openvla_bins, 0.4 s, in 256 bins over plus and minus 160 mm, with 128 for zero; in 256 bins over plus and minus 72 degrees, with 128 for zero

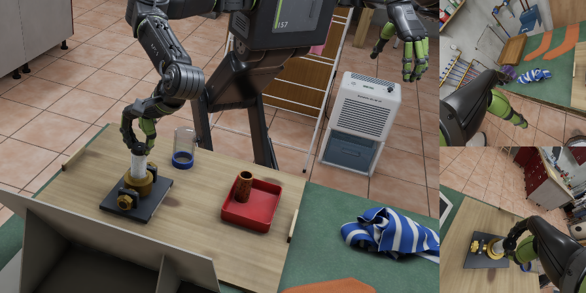R -181 -2 1031, -11 82 57, -79 -42 46, 26, tips 16 25 124, 24 65 125, 6 66 125, -10 43 56, -22 42 51. L 400 -190 1077, -12 81 58, -42 -57 70, 96, tips 15 12 123, 21 -106 124, 4 -106 125, -13 -107 122, -28 -104 102. Base. Camera 777, 12 -81 -57

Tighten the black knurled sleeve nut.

128 128 129 129 121 123 114 127 119 128 128 136 128 128 136 128 128 126 131 127 127 131 128 128 128 128 128 128 255 128 128 128 128 128 128 128 128 128 128 128 128 128 128 128 128 128 128
